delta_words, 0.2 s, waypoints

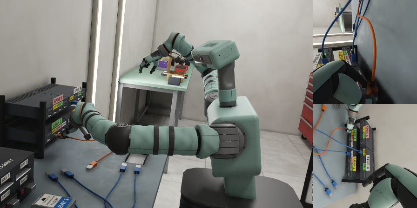R -21 240 1626, -22 87 45, -89 0 -45, 27, tips 13 12 105, 13 66 106, 5 37 62. L -320 489 1328, -69 71 10, -14 0 -99, 7, tips 15 -23 104, 13 -49 105, 5 -37 54. Base. Camera 561, 3 23 97, 99 -11 0

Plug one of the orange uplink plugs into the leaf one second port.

R left 1 close 1t500500500i500500500 L left 6 down 1 tipaway 0 close 7t500483495i503516493m500500501 B500500500
